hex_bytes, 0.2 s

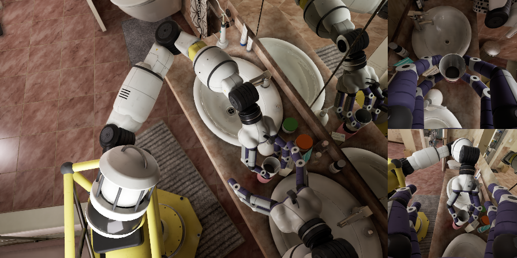R 172 1006 240, -40 44 81, 86 -14 50, 202, tips 29 -117 235, 29 116 235, -29 116 235, -29 -116 235. L 232 1221 307, 35 73 -59, -86 0 -51, 52, tips 30 39 234, 29 -39 234, -29 -38 234, -29 39 234. Camera 2204, -6 93 36, 100 7 0

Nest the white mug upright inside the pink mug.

8007FF80080080080000080080080080080080080080080080080080080C7FC7FD800800800D0B800800800800800800800800800800800800
